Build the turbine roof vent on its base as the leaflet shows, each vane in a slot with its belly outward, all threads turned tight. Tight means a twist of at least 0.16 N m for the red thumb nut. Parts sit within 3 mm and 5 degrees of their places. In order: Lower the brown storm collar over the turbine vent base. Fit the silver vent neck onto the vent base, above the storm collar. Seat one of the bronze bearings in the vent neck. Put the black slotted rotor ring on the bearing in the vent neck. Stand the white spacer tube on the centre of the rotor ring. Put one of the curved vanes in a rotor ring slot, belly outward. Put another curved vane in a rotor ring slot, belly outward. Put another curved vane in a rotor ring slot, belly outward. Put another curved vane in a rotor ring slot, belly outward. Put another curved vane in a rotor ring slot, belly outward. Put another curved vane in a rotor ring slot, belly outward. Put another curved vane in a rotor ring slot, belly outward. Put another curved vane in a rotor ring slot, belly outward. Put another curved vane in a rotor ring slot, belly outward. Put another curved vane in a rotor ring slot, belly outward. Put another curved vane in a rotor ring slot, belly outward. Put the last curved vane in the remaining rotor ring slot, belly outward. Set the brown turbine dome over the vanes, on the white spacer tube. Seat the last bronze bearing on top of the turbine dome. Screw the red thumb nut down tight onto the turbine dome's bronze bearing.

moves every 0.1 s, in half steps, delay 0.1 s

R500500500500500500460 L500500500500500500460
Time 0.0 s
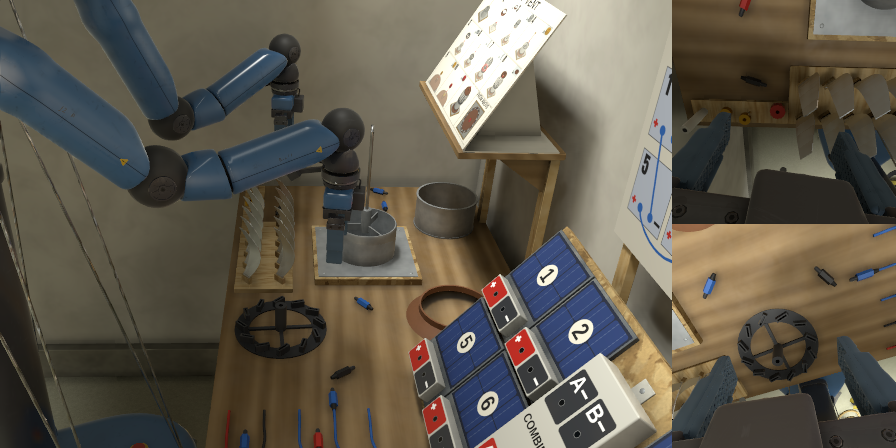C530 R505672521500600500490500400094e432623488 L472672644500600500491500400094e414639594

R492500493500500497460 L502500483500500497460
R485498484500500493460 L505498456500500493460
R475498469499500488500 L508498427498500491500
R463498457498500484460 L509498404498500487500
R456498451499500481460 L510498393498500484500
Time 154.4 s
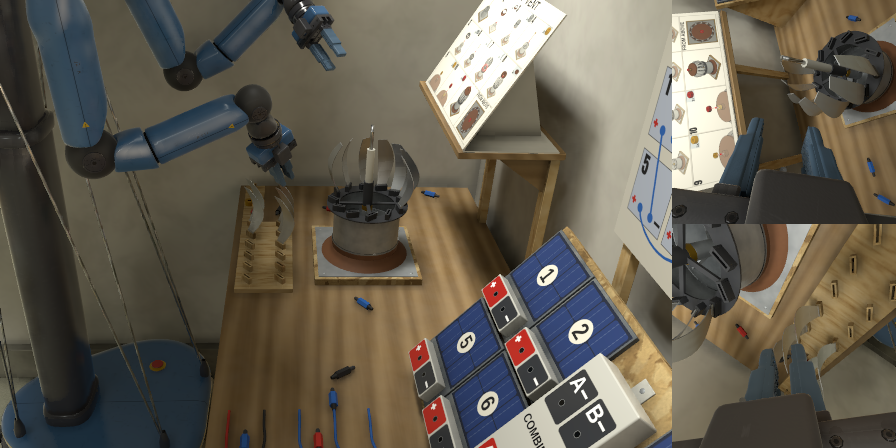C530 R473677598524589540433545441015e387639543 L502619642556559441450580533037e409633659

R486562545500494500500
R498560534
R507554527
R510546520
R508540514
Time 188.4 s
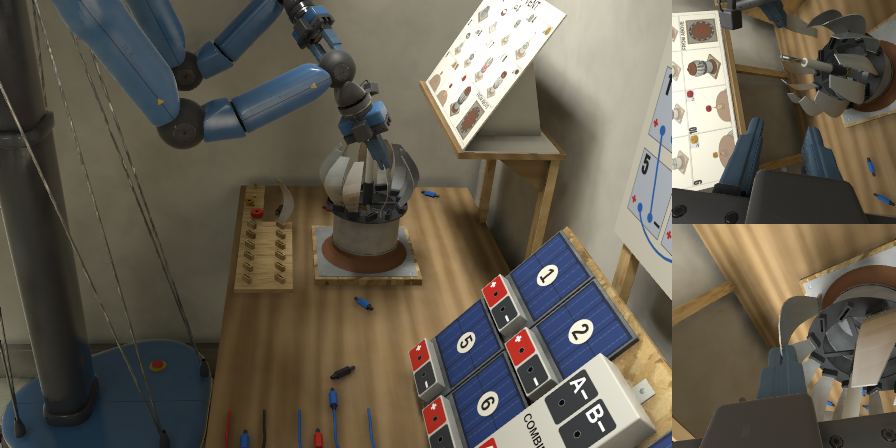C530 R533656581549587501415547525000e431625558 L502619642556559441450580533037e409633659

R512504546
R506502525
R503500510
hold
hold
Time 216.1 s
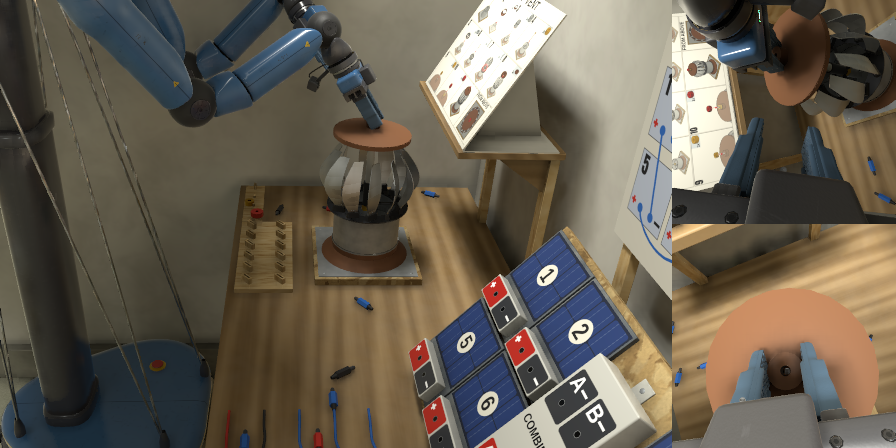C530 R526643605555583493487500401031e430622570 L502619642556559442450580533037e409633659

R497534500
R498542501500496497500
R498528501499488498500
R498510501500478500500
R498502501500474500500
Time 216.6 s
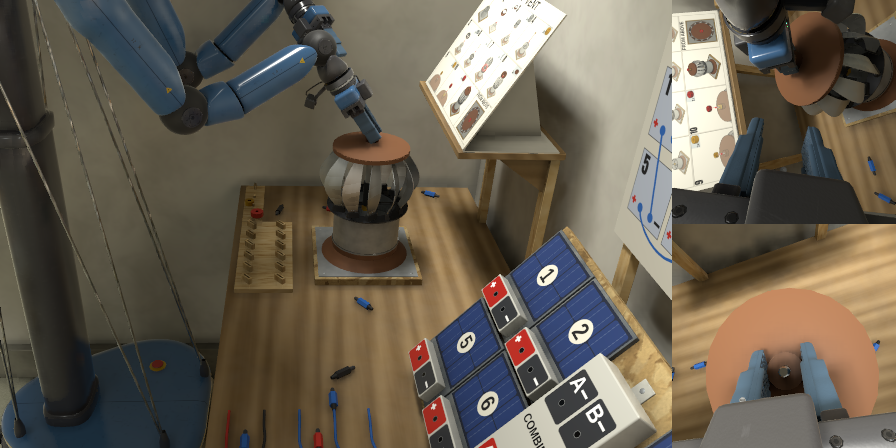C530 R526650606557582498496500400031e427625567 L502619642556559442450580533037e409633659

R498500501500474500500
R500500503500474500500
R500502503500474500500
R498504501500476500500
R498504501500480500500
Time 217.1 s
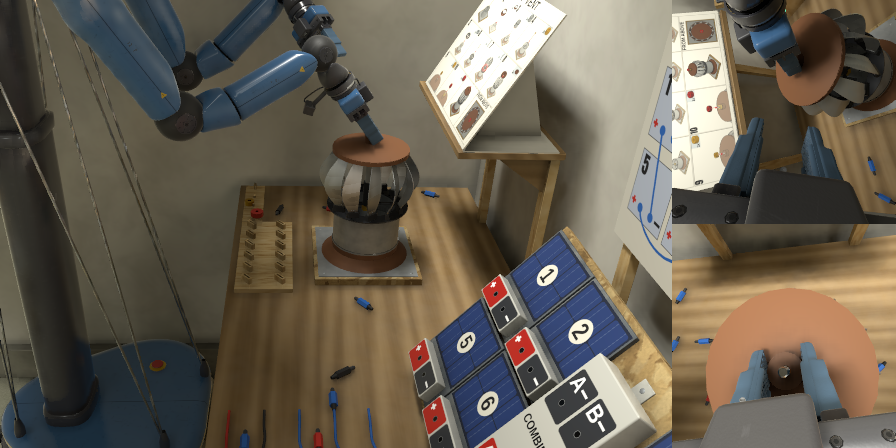C530 R526651606556582512521500402031e425627564 L502619642556559442450580533037e409633659

hold
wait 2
R498498501500500500521 L498500501500500500495
hold
hold
L499498498
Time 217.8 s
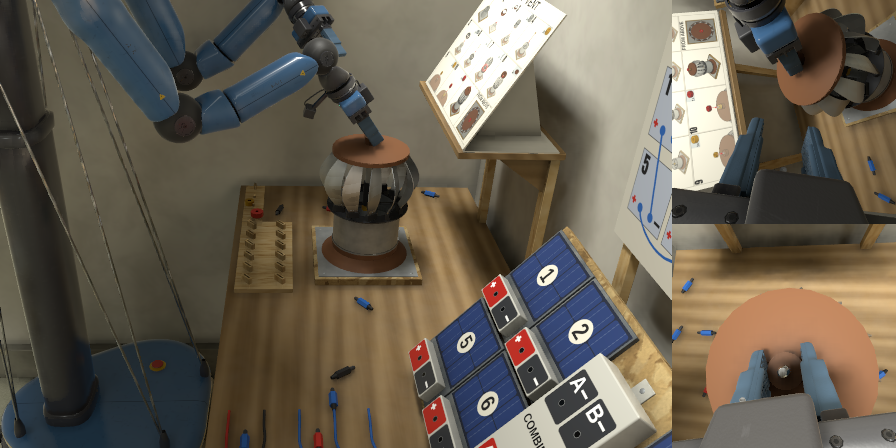C530 R526652607556582515525500403031e425627563 L502619642556559442450580533037e408633659

hold
hold
R496494498 L497508502498492507500
R486480495 L491520504493478518500
R477462492 L484534505489462528500
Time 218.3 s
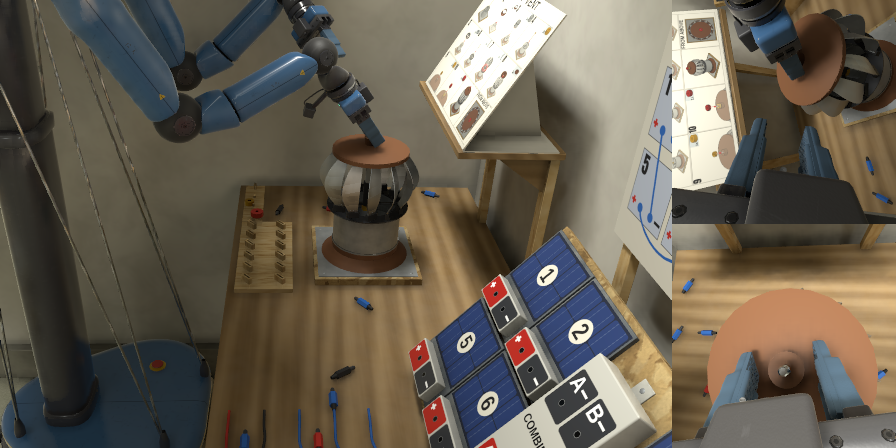C530 R525650606556582515525500403052e425627563 L502621643556560443445578530032e407634658

R470450493500498500500 L475544506484448539500
R469446488499494498500 L470550507482442543500
R470448483495488496500 L470554507483440545500
R477460475492476493500 L472554509482438543500
R487474470488462491500 L472554509483436540500
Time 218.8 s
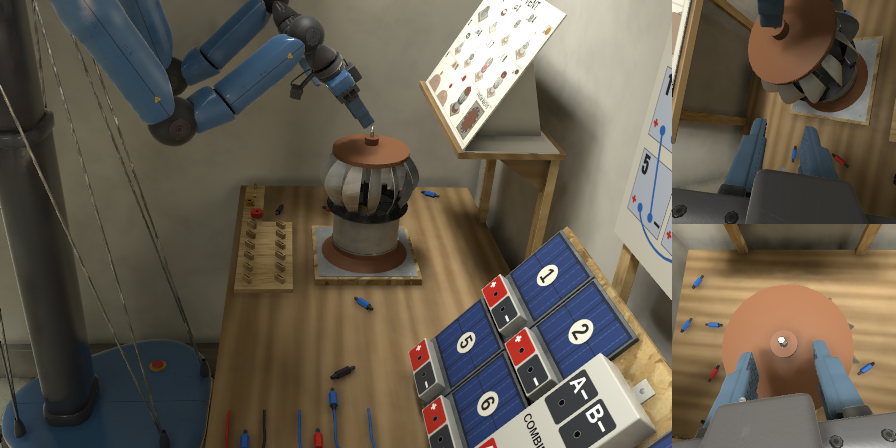C530 R517637603556581517532497405052e422629561 L495634645555575462417552482032e398637654

R492482466483452488500 L469556508484436539500
R490484463482448486500 L469556508485434536500
R490482460482446483500 L469556508487432532500
R490480460483446480500 L467554509490430530500
R489482461482446479500 L467554509492428526500
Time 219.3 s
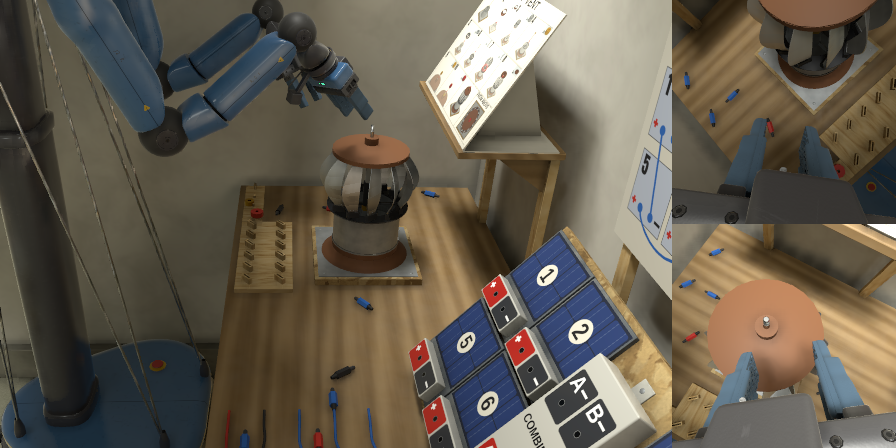C530 R514632593556577532570477432052e419632553 L486650647544588483435519427032e391638651

R489482461481446477500 L467554509495426524500
R490482460481448474500 L467554509495426521500
R491480462483450473500 L466556511498424517500
R490482463484450472500 L464558509502424513500
R489482461483450470500 L464556509504424509500
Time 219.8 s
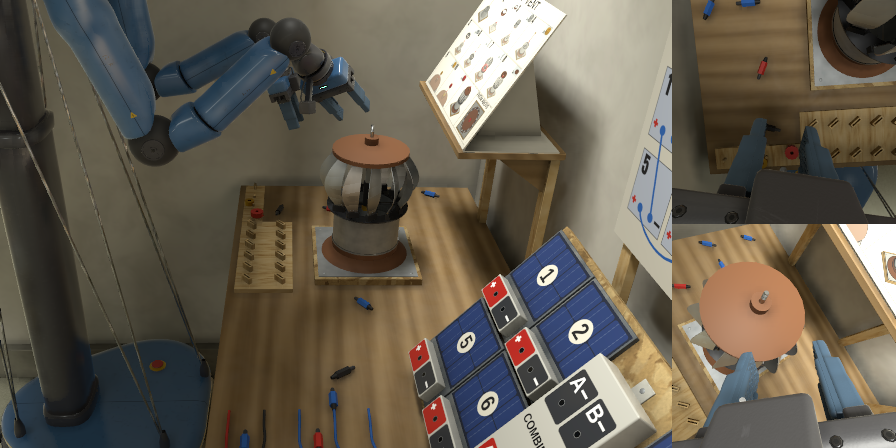C530 R512626582554570546584450479052e416633546 L477665650530595506497508400032e385639650

R490482460483452468500 L463558510505422506500
R491480462483452468500 L463558510510424503500
R490480463482452466500 L463556510513424500500
R490482463484454465500 L463558510515424496500
R491486467487462470500 L463558510520426493500
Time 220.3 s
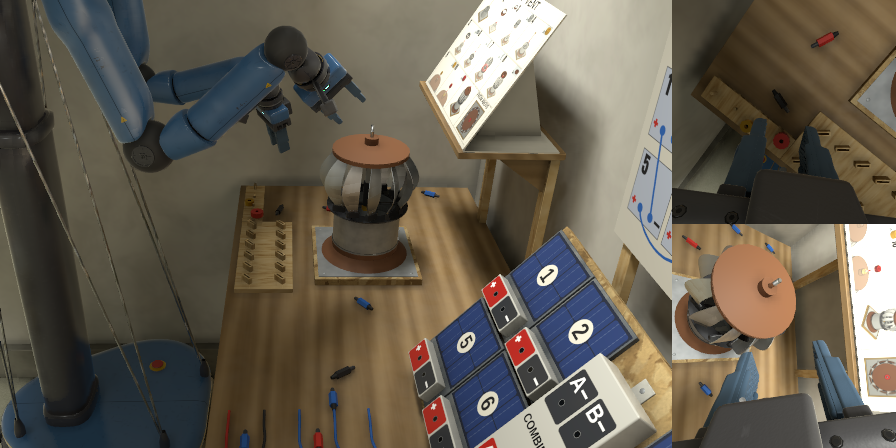C530 R508621571550563560563426524052e416633540 L467681653513594531564516425032e382639649

R492488476491472477500 L460560510523426491500
R495492486494482485500 L460560510525428487500
L458560511527430483500
R500500500 L458558511530432480500
L460558510533434481500
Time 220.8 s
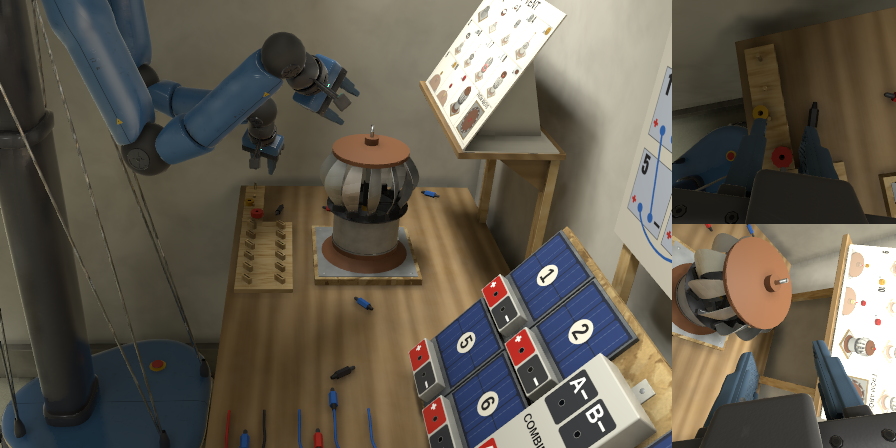C530 R507619567548559565545420540052e417633538 L455698656494583556598516488032e385639648

L463552507530440483500
L471540504524452485500
L481526501514470489500
L490512500506488495500
hold
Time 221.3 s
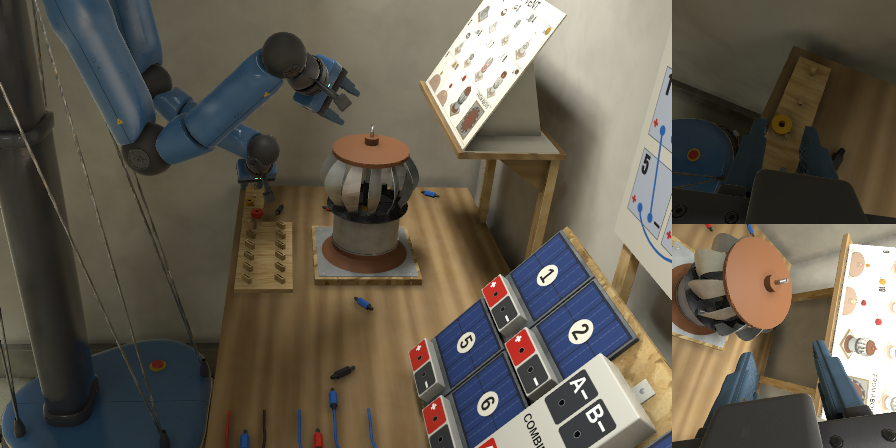C530 R507619567547559565545420540052e417633538 L448709658477571567595501532032e392638645

hold
hold
L498518511
L498536524
L494546529
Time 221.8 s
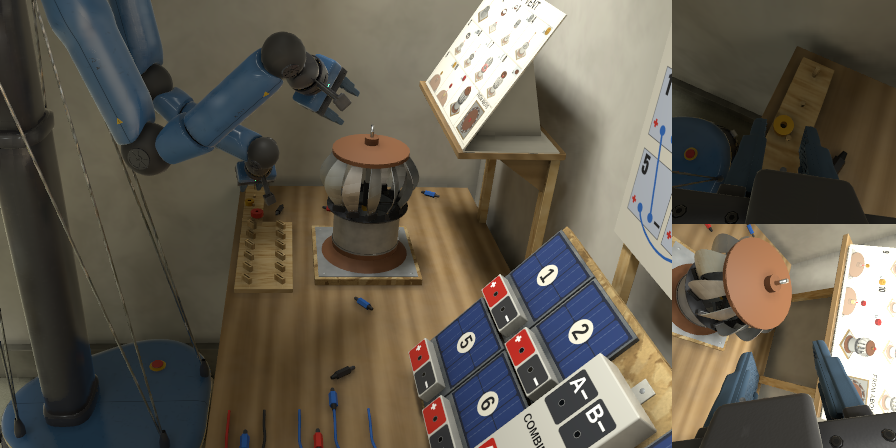C530 R507619567548559565545420539052e417633538 L447712659477571567595501532032e393637645

L493548530
L492542526
L493534520
L496520511
hold
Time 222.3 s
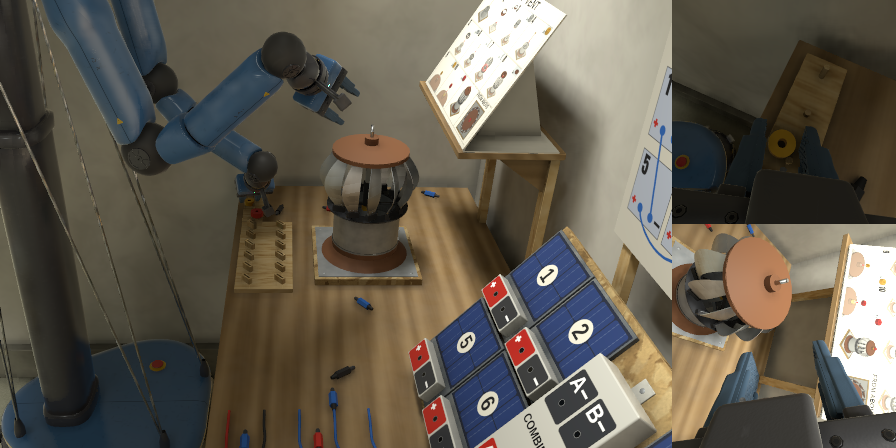C530 R507619567548559565545420540052e417633538 L445724666477571567595501532032e396637645

hold
hold
L498500501500500500467
hold
hold
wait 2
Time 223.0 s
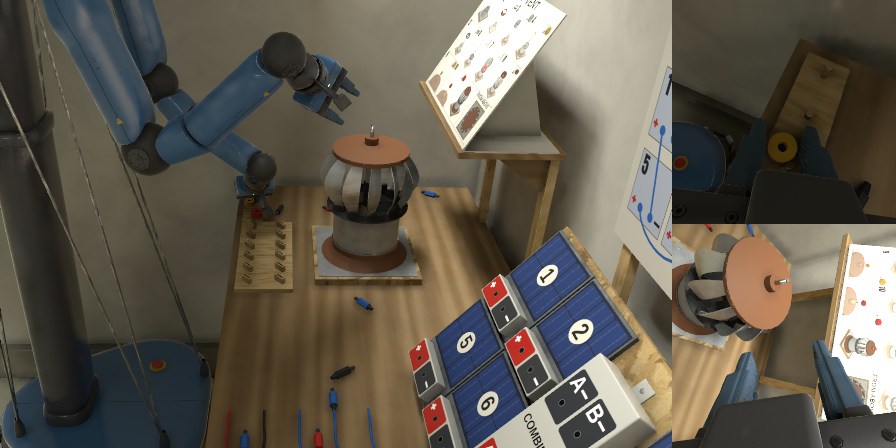C530 R507619567548559565545420540052e417633538 L445724666477571567595501532024e396637645

hold
L502494499
L503474498
L508450494500506500500
L527428480499522498500
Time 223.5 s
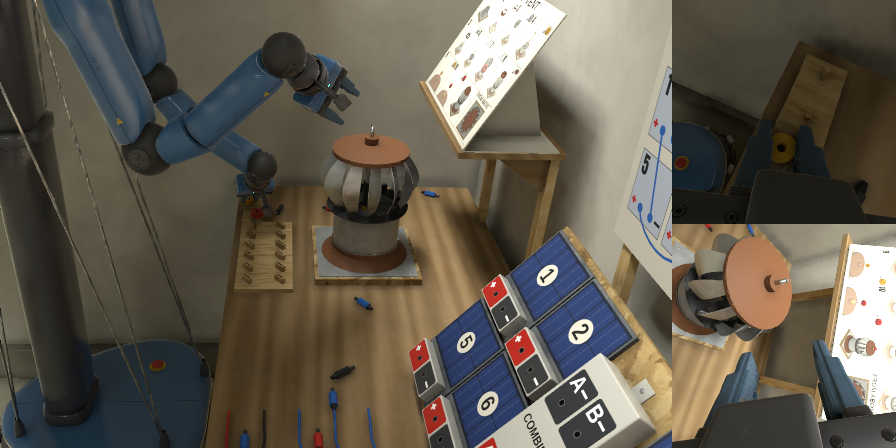C530 R507619567547559565545420540052e417633538 L446720666477571567595501531023e392638646

L544418465500538500500
L552414456503546500500
L555412454502548499500
L555412454500548500500
L557414453500548500500
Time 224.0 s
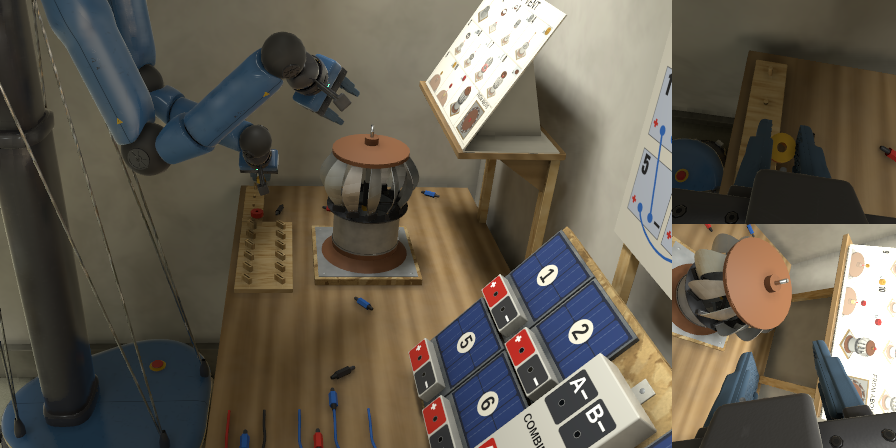C530 R507619567548559565545420539052e417633538 L459697656505571570600500494023e385639647

L557414453502550499500
L556414451502550499500
L557414450502550499500
L562416449502548499500
L565420450500548500500
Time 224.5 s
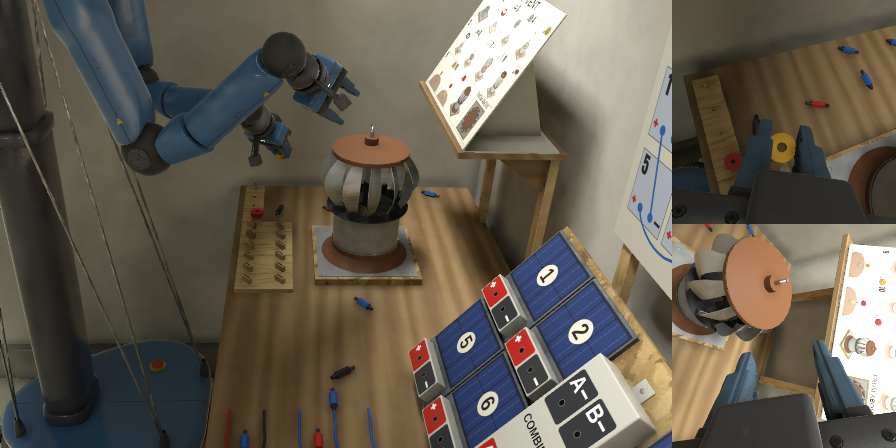C530 R507619567548559565545420539052e417633538 L474674642536571561586499449023e385638646

L568424447500548500500
L571426448500548500500
L576430448500548500500
L579432449500548497500
L581436448500550497500
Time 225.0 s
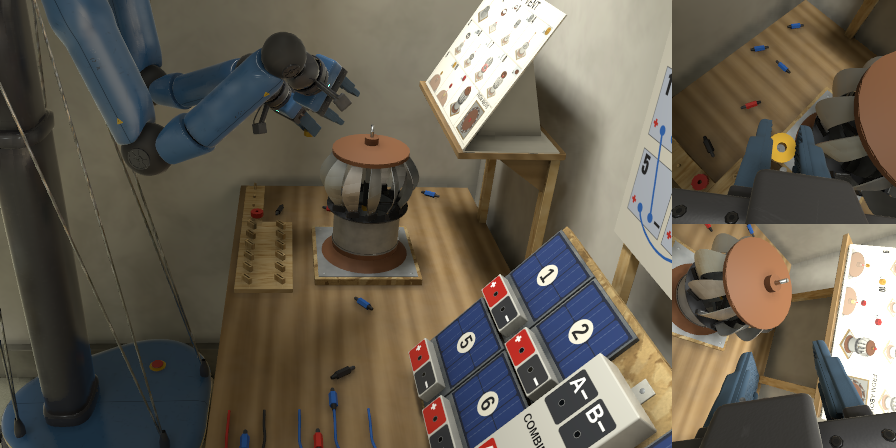C530 R507619567548559565545420539052e417633538 L494653627559571538555500416023e395637641

L582440449500550500500
L582444449500548500500
L582452449500542500500
L577462450500534500500
L565480454500522500500
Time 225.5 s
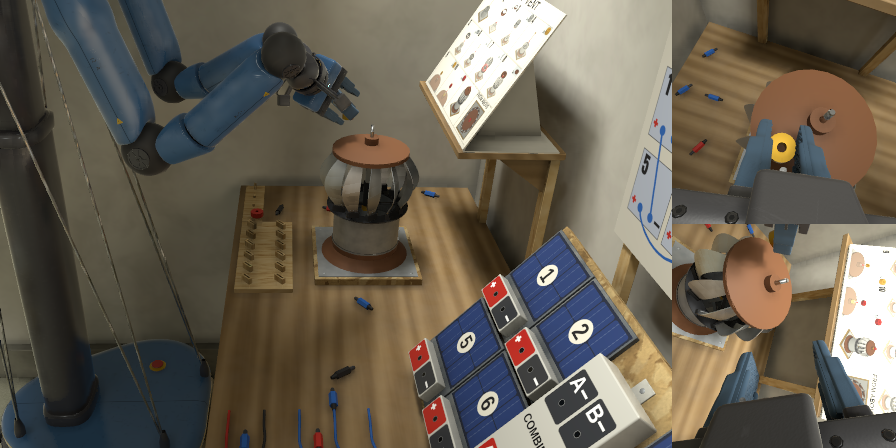C530 R507619567548559565545420540052e417633538 L517638613570571510515500401023e412631635

L550500463500510500500
L528510477498504501500
L508510491
L500506500
hold
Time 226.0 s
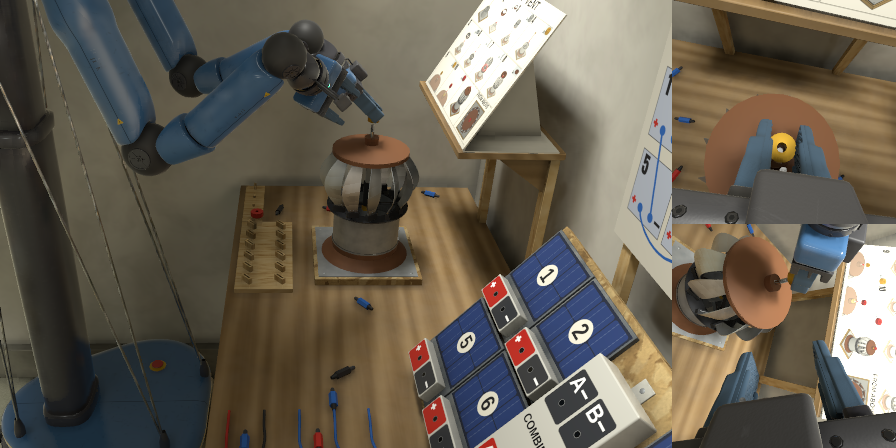C530 R507619567547559565545420539052e417633538 L526638606570571504507500400023e418628633

hold
hold
L499506498
L498510497502500499500
L496512498
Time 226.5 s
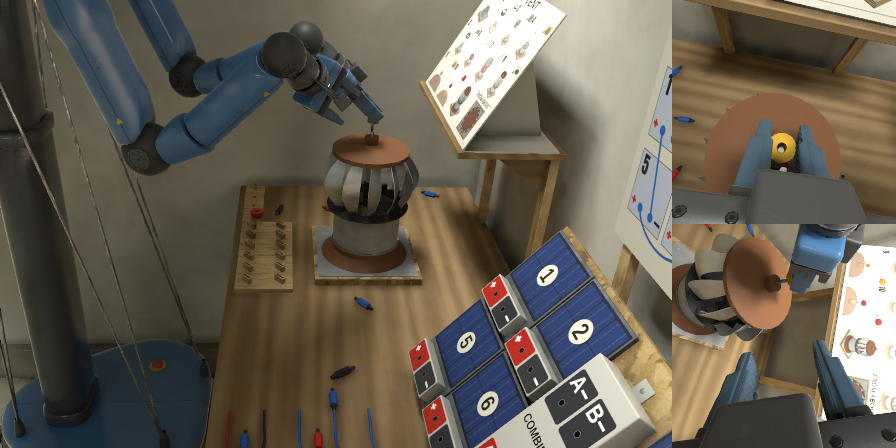C530 R507619567547559565545420539052e417633538 L526639606570571505507500400023e417628633

L497516500
hold
hold
hold
L500506500499500506500
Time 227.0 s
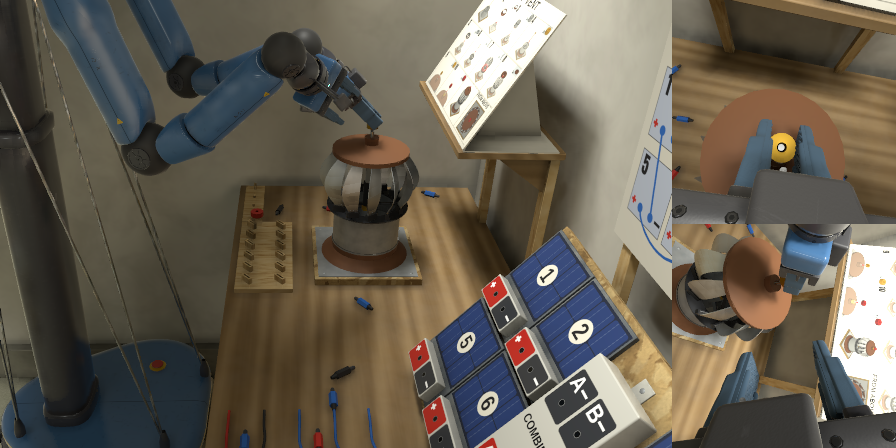C530 R507619567547559565545420540052e417633538 L526642606570571505507500400023e416629633

L503514500498500511500
L503516500
L501514502
L500510500
hold
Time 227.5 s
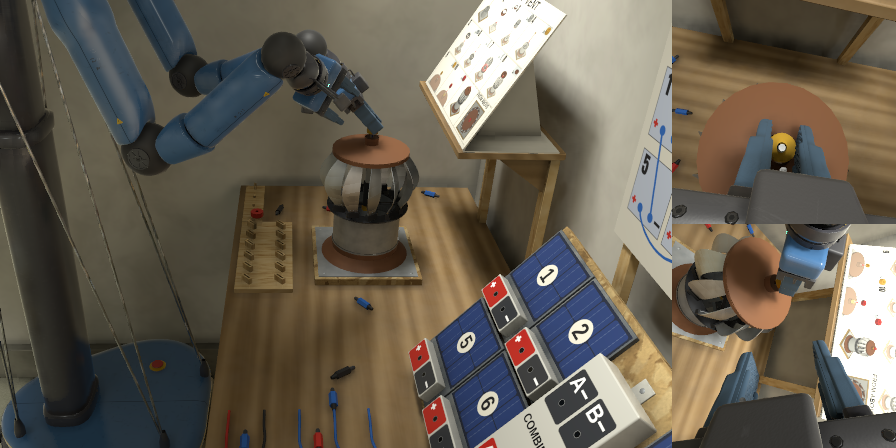C530 R507619567548559565545420539052e417633538 L526645606567574505507500400023e418628633

L500500500
hold
L500500500
L498506501501500494500
L497512500500500490500
L497510500501500492500
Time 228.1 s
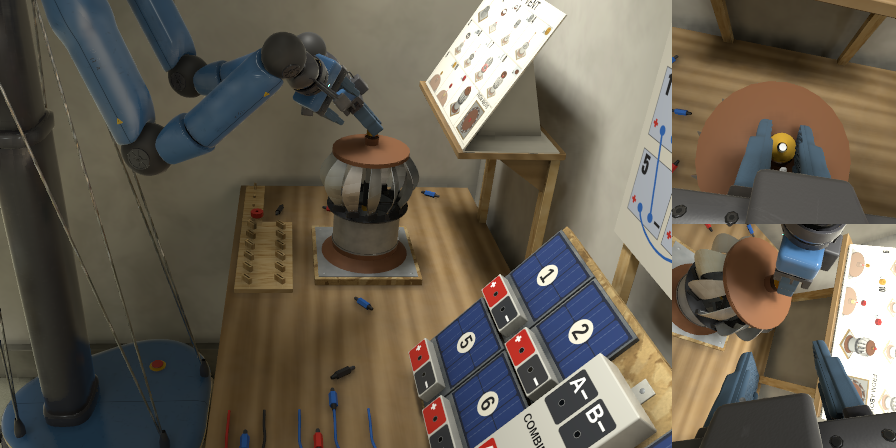C530 R507619567548559565545420539052e417633538 L526647606569573505507500400023e416629634

hold
hold
hold
L498502501498500501510
hold
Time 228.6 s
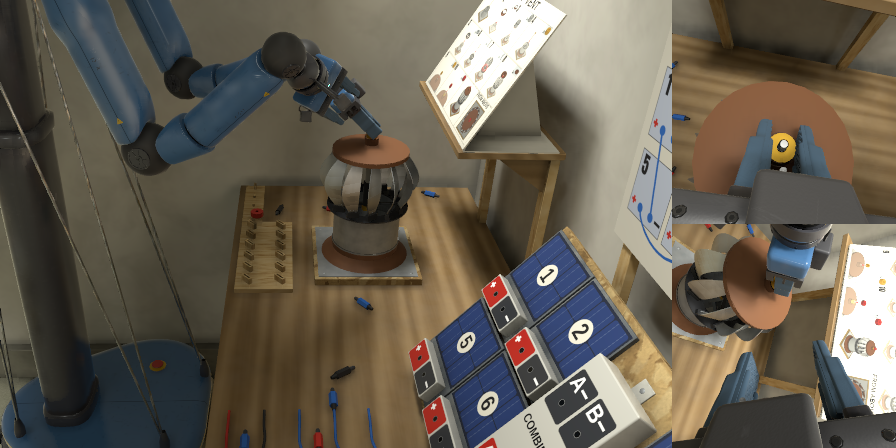C530 R507619567548559565545420539052e417633538 L526647606571571505507500400023e415630634

hold
hold
hold
hold
L492488499
L473468497
